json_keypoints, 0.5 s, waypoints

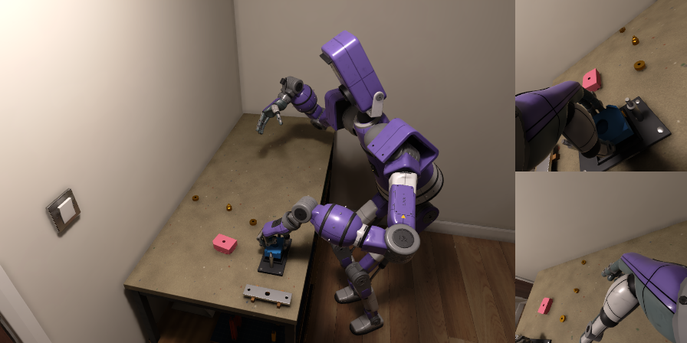R 393 -295 267, 30 81 -51, 73 -54 -42, 96, tips 15 -12 123, 21 106 124, 4 106 125, -13 107 122. L 515 197 53, 0 0 -100, -87 48 0, 50, tips 15 -14 124, 24 -79 126, 6 -79 125, -11 -43 56. Base. Camera 744 1070 975, -17 -81 -56, -97 24 -5
{"right": {"points": [356.8, -392.2, 328.1, 350.7, -264.2, 291.4, 435.5, -326.7, 242.7], "thumb": [14.9, -12.0, 123.1], "index": [21.1, 105.6, 124.2], "middle": [3.9, 106.3, 125.3], "ring": [-12.6, 106.7, 121.6]}, "left": {"points": [514.7, 196.8, 173.3, 484.3, 213.4, 53.2, 545.3, 179.6, 53.4], "thumb": [15.0, -14.3, 124.3], "index": [24.1, -79.0, 125.5], "middle": [6.2, -79.1, 125.1], "ring": [-10.8, -42.9, 55.8]}, "base": [0.0, 0.0, 0.000]}

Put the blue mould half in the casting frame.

{"right": {"points": [356.7, -392.3, 327.7, 350.6, -264.3, 291.1, 435.3, -326.8, 242.3]}, "left": {"points": [513.4, 197.5, 166.0, 489.4, 210.7, 46.0, 537.7, 183.9, 46.1], "thumb": [17.4, -49.4, 115.3], "index": [22.5, -60.6, 122.4], "middle": [5.9, -60.6, 120.1], "ring": [-10.8, -43.0, 55.7]}, "base": [0.0, -0.1, 0.000]}
